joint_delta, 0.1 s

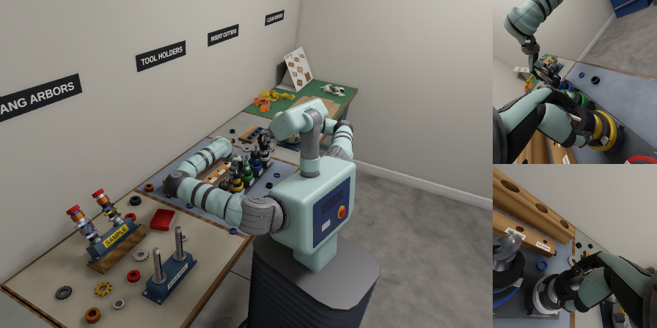R joints 56 84 -41 110 84 -82 80, 553 -362 129, -1 0 -100, 98 -21 -1, 42, tips 13 12 104, 21 67 105, 6 67 105. L joints 92 37 -69 97 107 -65 14, 471 -72 130, 0 1 -100, -13 99 1, 42, tips 14 -12 105, 20 -67 105, 5 -67 105. Torso joints 189. Base. Camera -392 842 1002, 55 -63 -55, -72 -69 6

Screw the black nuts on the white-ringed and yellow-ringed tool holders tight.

R588443424495532243888485t501520496i498489498m500488497 L483440549370714357186485t499480496i499511498m500512497 B500500500
